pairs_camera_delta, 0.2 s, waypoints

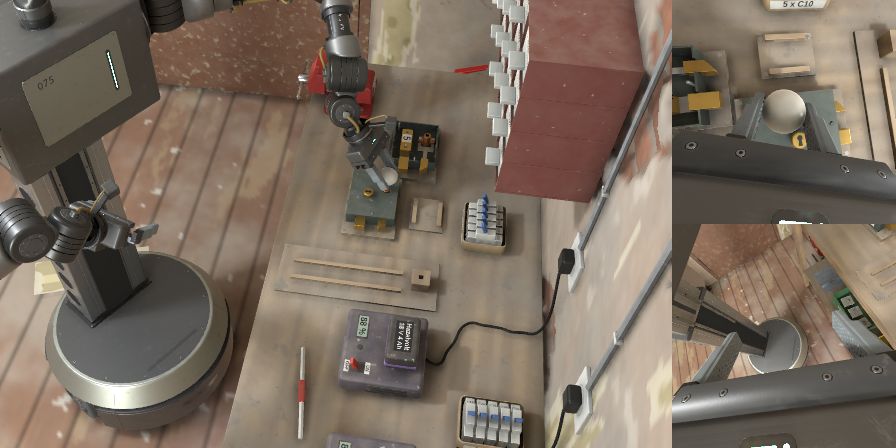R -404 -12 1473, 23 -15 96, 91 38 -16, 110. L 123 -110 1808, 52 71 47, -45 70 -55, 46. Base. Camera 1431, 1 -62 -78

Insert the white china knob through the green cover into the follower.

R: position x=+0 y=+0 z=+0 | L: position x=+0 y=+6 z=+8 rotation rx=-0.1 ry=+0.1 rz=+0.0 grip=-10 | base forward=+0 left=+0 turn_left=+0.0
